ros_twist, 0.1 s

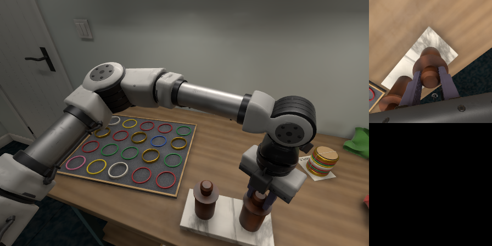R 563 -411 138, 0 0 -100, -49 -87 0, 31. Base. Camera 285 -335 538, 75 29 -60, 34 -94 -2

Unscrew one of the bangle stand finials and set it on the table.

twist: {linear: {x: 0.000, y: 0.000, z: 0.000}, angular: {x: -0.02, y: 0.03, z: 2.13}}
gripper: {position: 0.022}
cmd_vel: {linear: {x: 0.000, y: 0.000}, angular: {z: 0.00}}
